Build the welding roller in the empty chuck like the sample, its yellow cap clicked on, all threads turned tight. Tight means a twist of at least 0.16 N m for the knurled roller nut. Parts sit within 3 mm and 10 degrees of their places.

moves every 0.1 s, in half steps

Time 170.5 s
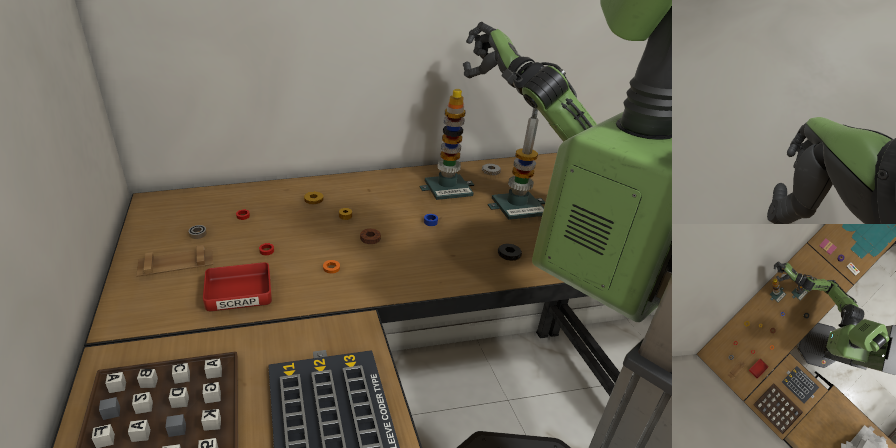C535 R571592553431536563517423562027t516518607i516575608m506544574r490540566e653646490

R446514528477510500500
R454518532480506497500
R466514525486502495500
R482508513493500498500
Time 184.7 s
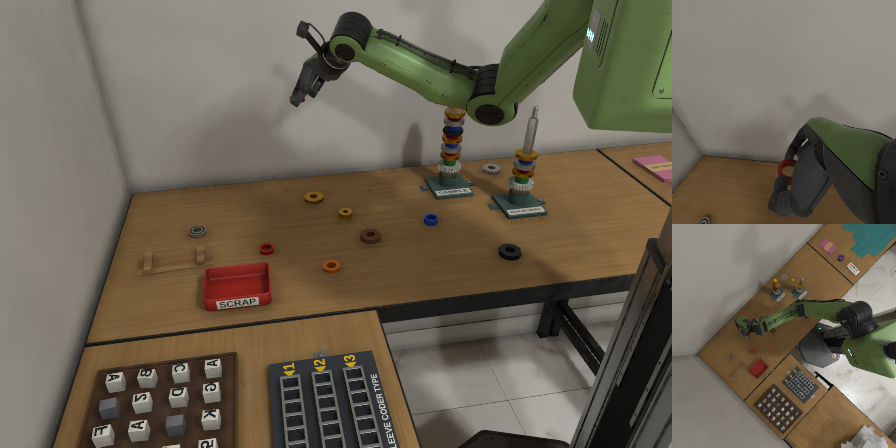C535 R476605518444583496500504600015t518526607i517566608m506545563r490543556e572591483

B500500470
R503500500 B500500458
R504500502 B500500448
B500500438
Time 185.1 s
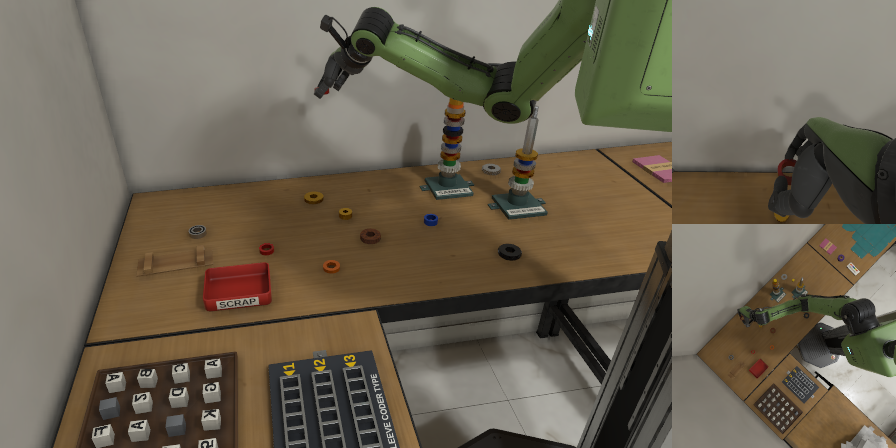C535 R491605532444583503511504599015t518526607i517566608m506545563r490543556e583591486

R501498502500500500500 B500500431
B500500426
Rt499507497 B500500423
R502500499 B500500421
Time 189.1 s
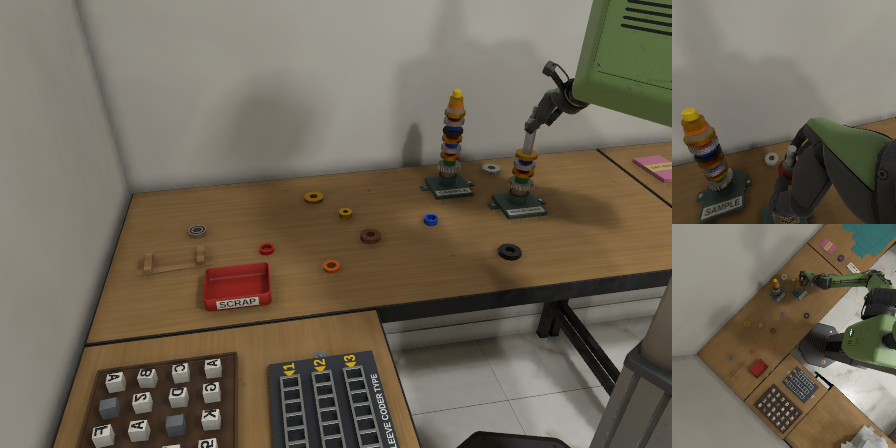C535 R608629528453586521540500592015t518526607i517566608m506546562r490543556e681585452

R500568500500484500500
R500568500500486500500t499506497i502491496
R500554500500490500500t498504498i501492497
R498536501500494500500
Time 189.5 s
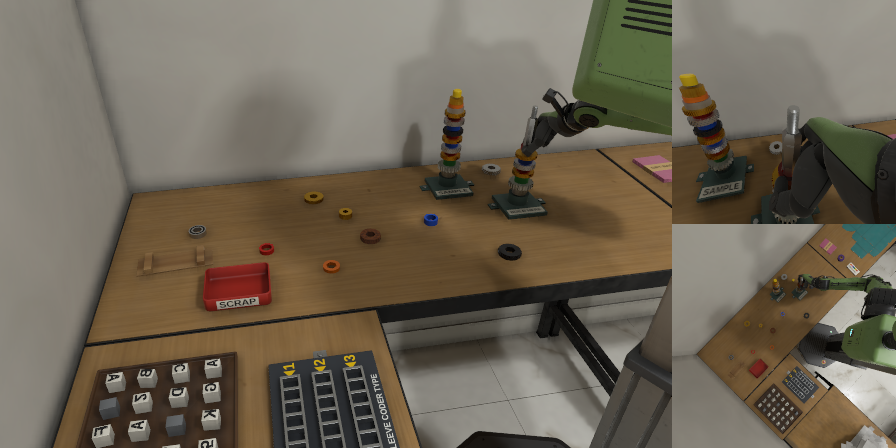C535 R608642528451586516532500595015t518526607i517566608m506546562r490543556e678589447

R500518500i501492497
hold
hold
Rt499506497i502490496
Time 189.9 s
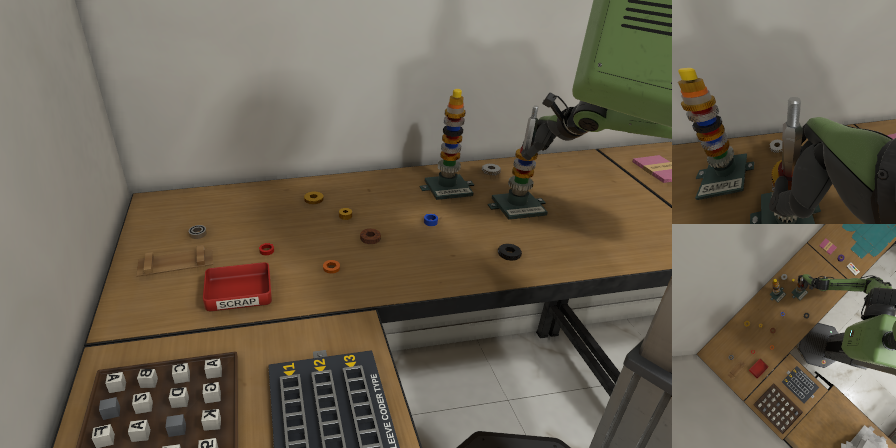C535 R608643528451586516531500595015t517526607i517566608m506546562r490543556e677590446

Rt499505498i501492497
Rt500502499i500497499
Rt500499500i500501500
Rt500497500i500502500
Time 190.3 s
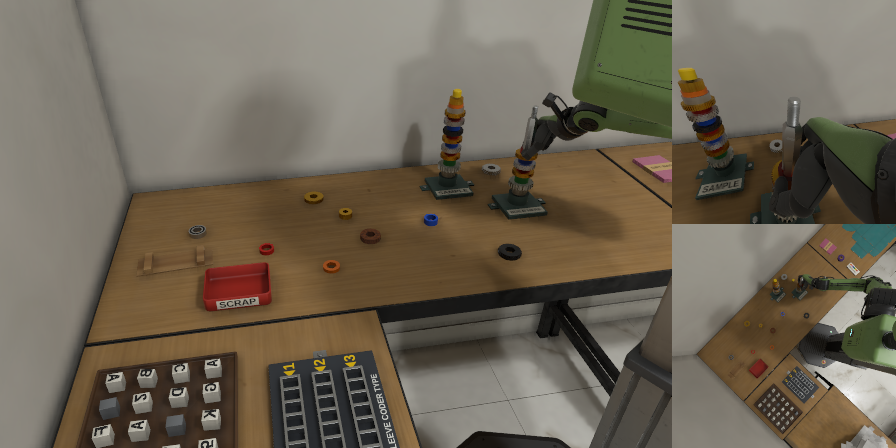C535 R608643528451586516531500595016t517525607i517567608m506546563r490543556e677590446

Rt499496500i499503500
Rt499495500i499504500
R497500500t498494500i499508500m500498504r500498504
Rt499495499i499508499m500499505r500497506
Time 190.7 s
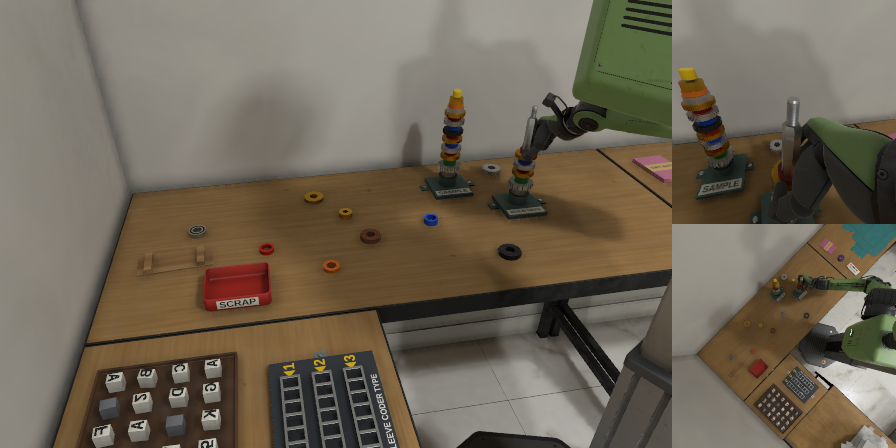C535 R607643528451586516531500595025t516519607i516573608m506544565r490542558e677590446

Rt499496499m500499508r500497507
Ri500504499m500500507r500499506
R503500500t499496502i499505502m500498510r500500504
R521496494500498500500t499489511i499508510m500500510r500500503
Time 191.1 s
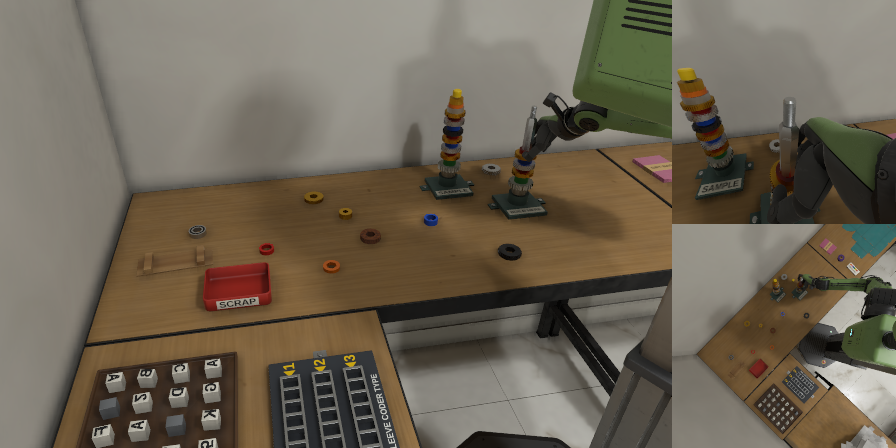C535 R608643528451586516531500595030t516516607i516579608m506543573r490540564e677590446

R545492486500496500500t498488512m499501508
R565494471496494498500t499494507m499502505r500500501
R573504457492490496500t500501501m500500497
R558526441489486496500m501499495
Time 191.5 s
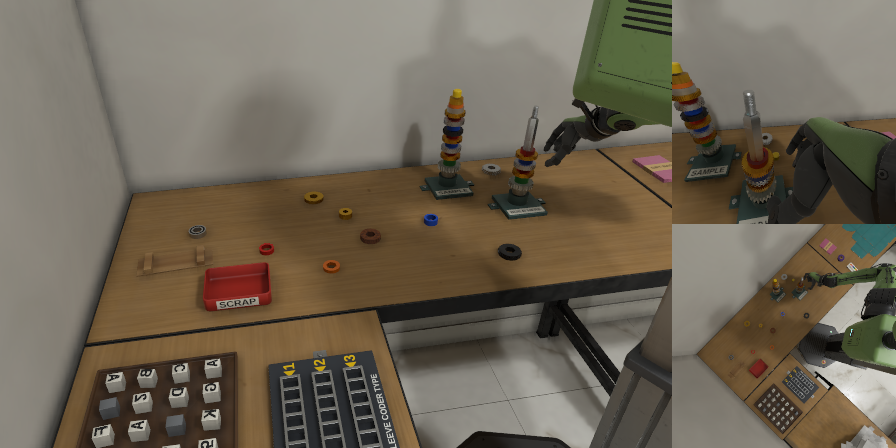C535 R622643521452587510525503597042t515508617i515585617m506544578r490540566e691575449

R535548426488484497500t500502499m501499495
R506558418492482499500m500500497
R479556416497482500500
R459552416501482502500
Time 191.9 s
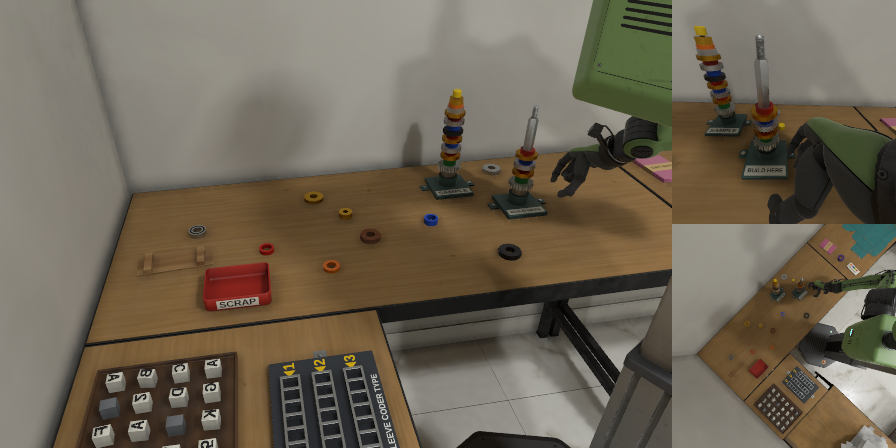C535 R621655503452588500513508599040t515509617i515585617m506544574r490540566e692577438

R448548419504482505500
R446544418506482505500
R447540420505484504500
R451534425507486502500
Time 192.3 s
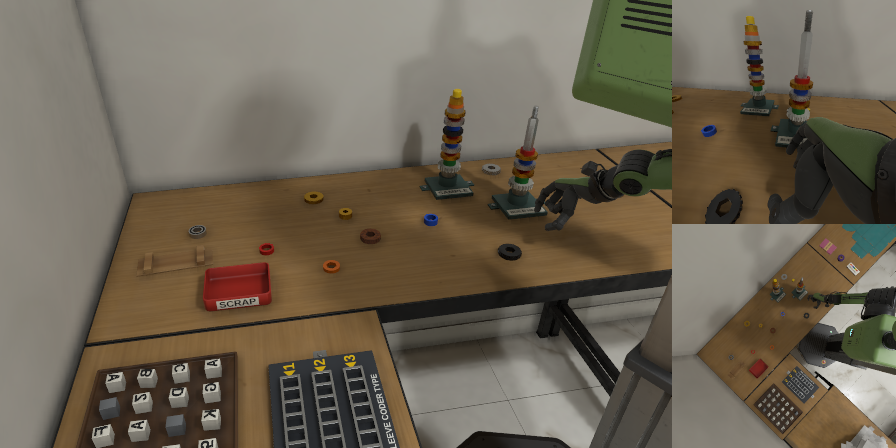C535 R609665487449586497501504600040t515509617i515585617m506544574r490540566e681588418

R459528433507488502500
R470520447504492502500
R481512464503496500500
R490504483
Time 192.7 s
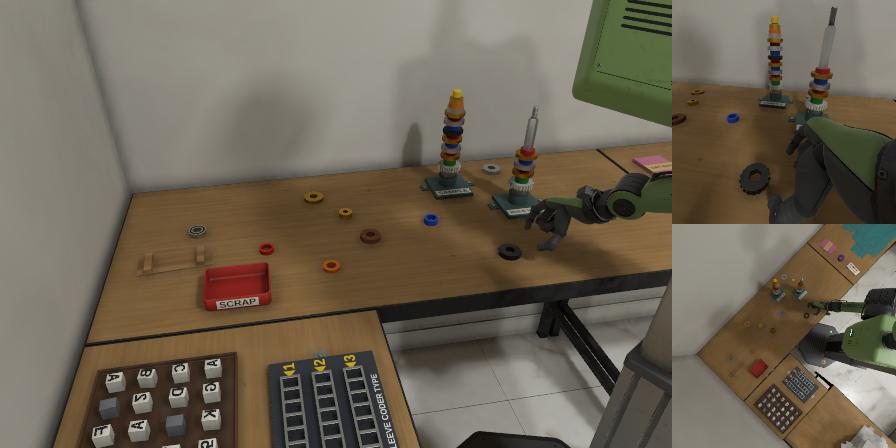C535 R603669478449586497496500600040t515509617i515585617m506544574r490540566e672591407

hold
hold
R502500499
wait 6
R502500499
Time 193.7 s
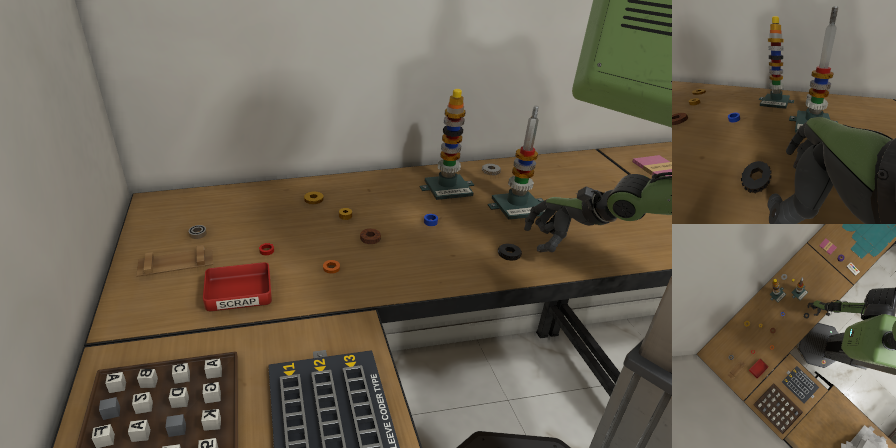C535 R603669477449586497495500600040t515509617i515585617m506544574r490540566e672591406

hold
R500500500
hold
R496500501
R476504498
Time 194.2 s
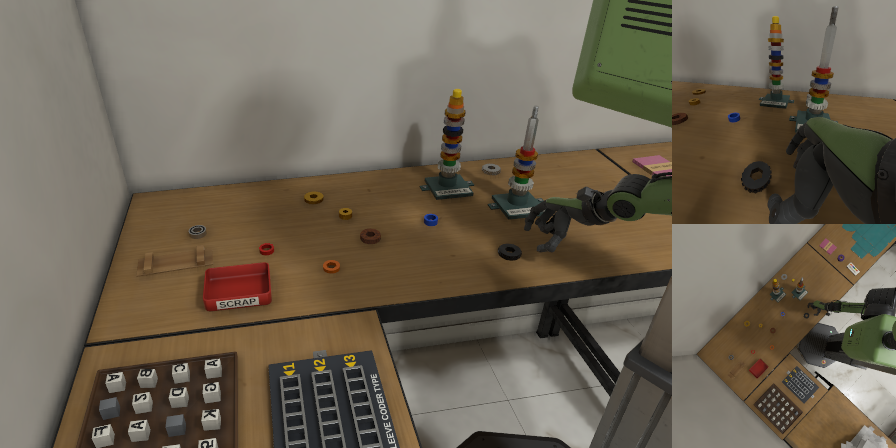C535 R602669477449586497495500600040t515509617i515585617m506544574r490540566e672591406

R455508497
R449516499
R457522500
R473524498
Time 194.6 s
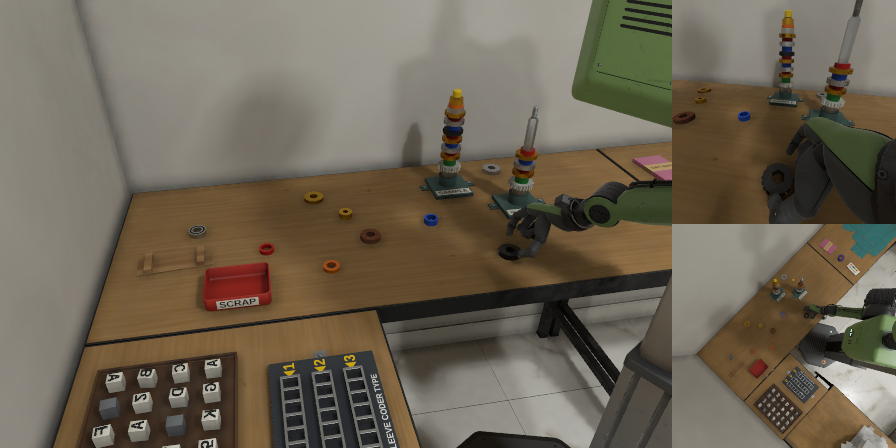C535 R593673477449586498496500600040t515509617i515585617m506544574r490540566e662596404

R486526498
R494522499
R497516500t500502496i500496495
R497512500t500502500i500497500
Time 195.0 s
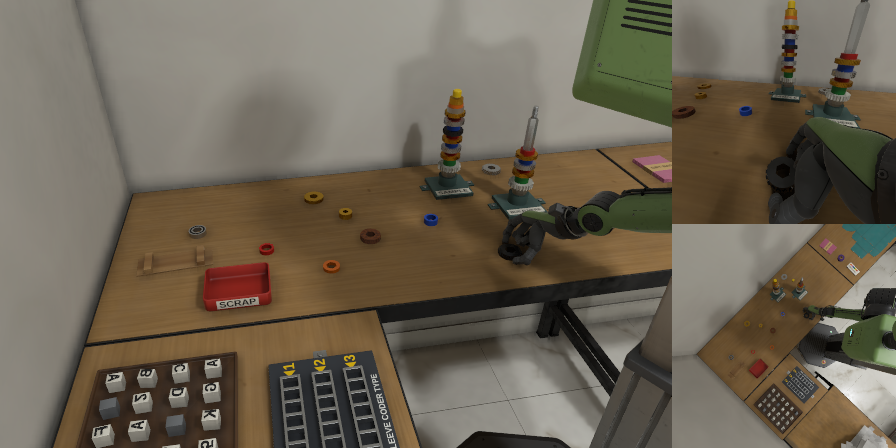C535 R591677476449586498496500600038t515510615i515583615m506544574r490540566e658598404

R496512501t501507499i501493499m500500498r500500498
R496510501t500502499i500499499m501500500r500501500
R497512500500500500500t499506499i500495498m500500499r500500499
Rt499509499i500492498m500500497r500500497
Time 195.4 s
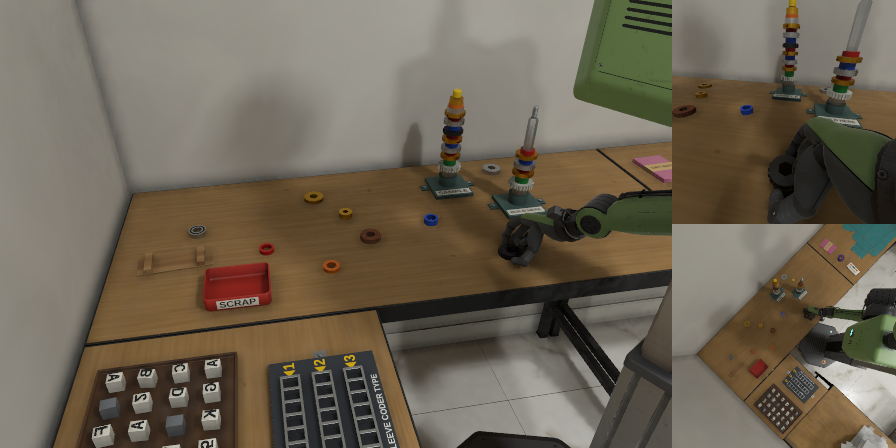C535 R591678476448586498496500600033t516513613i515579614m506544573r490540565e657599405

R500504503t499511499i501490497r500500497
R500484503t499510499m500500497r500500497
R501462502m500500497r500500497
R501446502t501508498m500500497
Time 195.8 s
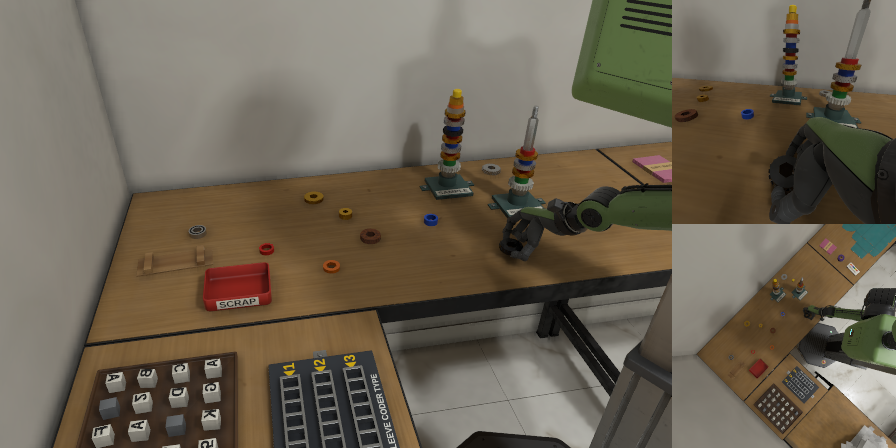C535 R591673476449586498496500600028t515517613i515576613m506544569r490540561e658598404

R502450499i501493497m500500497r500500497
R500468500t501508497m500500497r500501497
hold
Rm500500497r500501498
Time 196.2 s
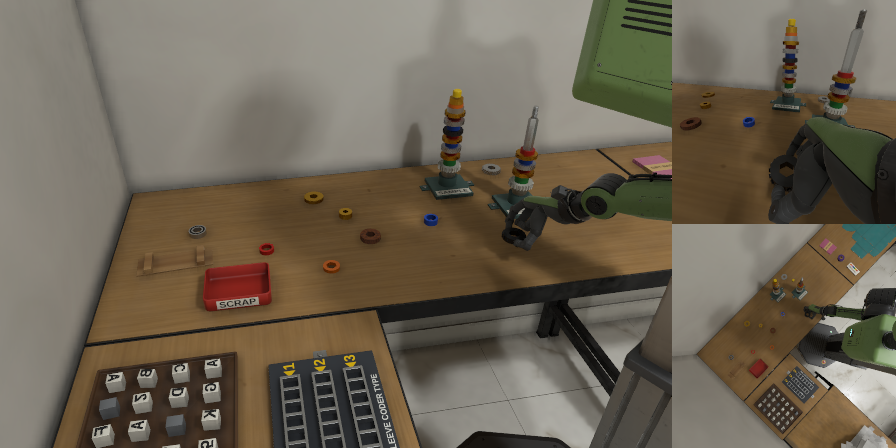C535 R591667476448586497495500600028t516517612i515576612m506544565r490541558e661596402

hold
R502494503
R516474521499502498500t501507498i501493497m500501499r500501499
R531452541495506496500
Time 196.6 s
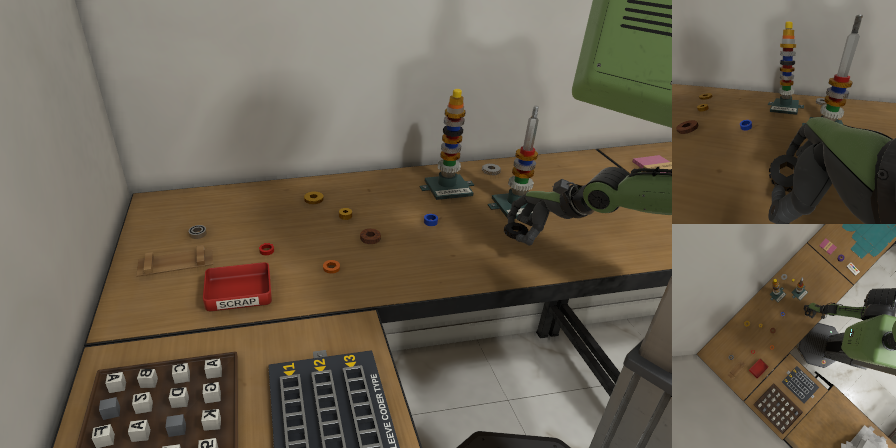C535 R592665478449586497496501600028t516517612i516576611m506544563r490542557e663596404

R547436552493508498500
R555424556493510498500
R552416556494512495500
R545410556494514492500
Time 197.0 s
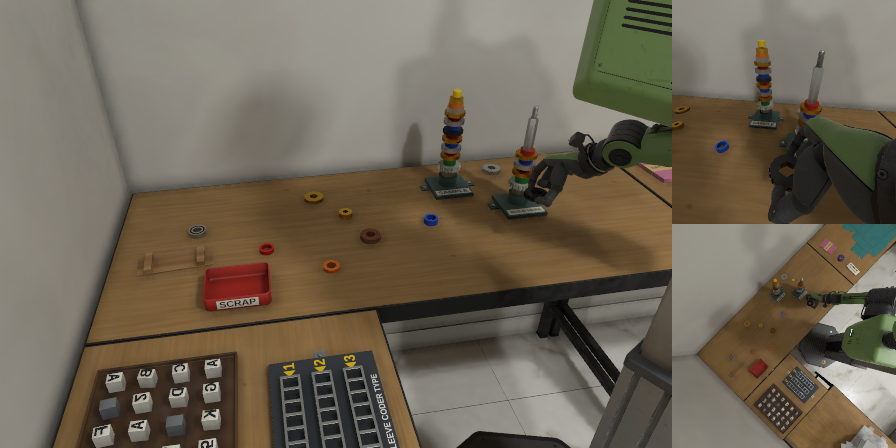C535 R603650489451587497503506600029t516517611i516576611m506545563r490543556e680588419

R541410557497516490500
R540412553499516488500
R540422543500516490500
R537430535501514492500
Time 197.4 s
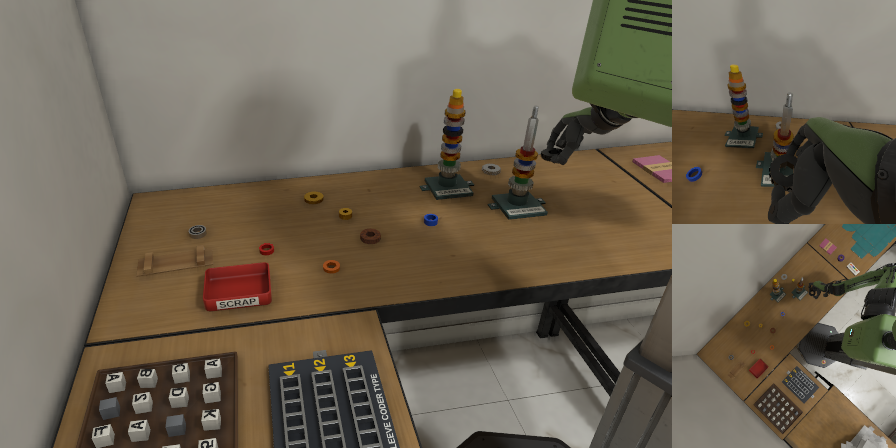C535 R612632500457590500515507599029t516517611i516576611m506545563r490543556e695571444

R527430532502514493500r500501500
R515424536507514492500t502508498
R502420549514512495500
R490420563520508497500
